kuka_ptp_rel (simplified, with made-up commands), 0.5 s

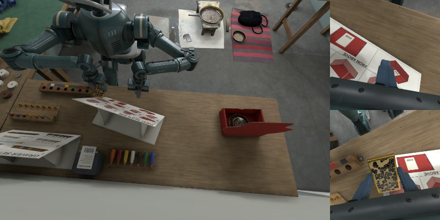R joints 106 23 -93 118 -81 87 -73, 345 -34 130, 8 -2 -100, 21 98 0, 57. L joints 79 58 -66 126 89 -95 67, 387 195 127, 14 -14 -98, 0 99 -14, 0. Torso joints 303. Base. Camera 788 342 906, -38 1 -93, -2 100 2

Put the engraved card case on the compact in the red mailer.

R: PTP_REL {A1 -0.05, A2 -15.22, A3 0.22, A4 -13.70, A5 0.75, A6 -0.40, A7 1.47}
R: GRIP(47.2)
L: PTP_REL {A1 0.08, A2 -0.17, A3 -0.02, A4 -0.04, A5 0.00, A6 -0.11, A7 0.12}
